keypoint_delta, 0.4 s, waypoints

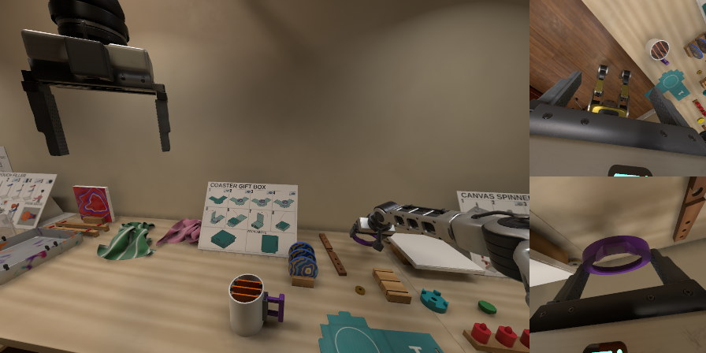R 410 404 638, 12 78 62, -98 -1 19, 97. L -211 16 255, 0 100 0, 90 0 43, 110. Base. Camera 490, 0 24 97, 100 0 0

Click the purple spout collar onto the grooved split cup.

R459439456493505487526504498 B500500500
